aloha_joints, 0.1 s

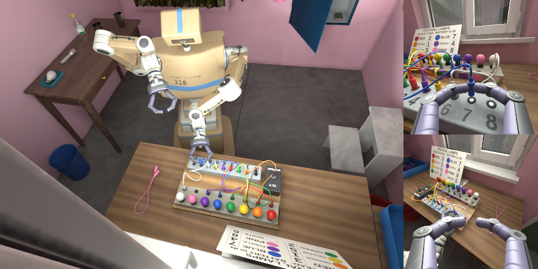R joints 157 19 -104 113 -64 -1 -95, 488 -91 300, 81 21 -55, 25 -97 0, 16, tips 0 -17 130, 0 16 131. L joints 103 -11 -120 79 -68 -73 -82, 621 37 80, 100 1 -7, 1 -100 1, 5, tips 0 12 130, 0 -10 130. Torso joints 305. Base. Camera 1187 125 1048, -60 -7 -80, 2 99 -10
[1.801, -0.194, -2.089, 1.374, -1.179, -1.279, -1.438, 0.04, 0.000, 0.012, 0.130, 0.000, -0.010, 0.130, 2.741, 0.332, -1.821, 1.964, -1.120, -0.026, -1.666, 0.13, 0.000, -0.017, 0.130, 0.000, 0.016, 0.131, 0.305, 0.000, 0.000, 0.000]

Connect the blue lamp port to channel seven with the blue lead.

[1.777, -0.180, -2.081, 1.373, -1.136, -1.305, -1.490, 0.00, 0.000, 0.004, 0.125, 0.000, 0.004, 0.120, 2.741, 0.332, -1.821, 1.963, -1.120, -0.026, -1.666, 0.13, 0.000, -0.016, 0.130, 0.000, 0.016, 0.131, 0.305, 0.000, 0.000, 0.000]
